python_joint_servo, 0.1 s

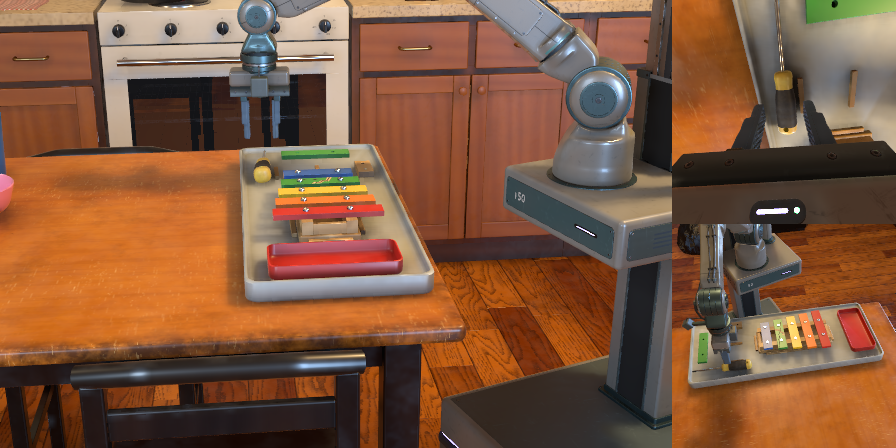R joints 39 45 15 71 -11 66 -91, 598 -318 108, 0 0 -100, -93 38 0, 43. Torso joints 405. Camera 1243 1421 630, -39 -85 -36, -91 42 -1
arm.servo_j([0.681, 0.779, 0.260, 1.234, -0.200, 1.151, -1.596])
arm.gripper.move(0.043)
torso.move(0.405)

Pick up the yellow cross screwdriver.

arm.servo_j([0.637, 0.784, 0.258, 1.271, -0.204, 1.111, -1.545])
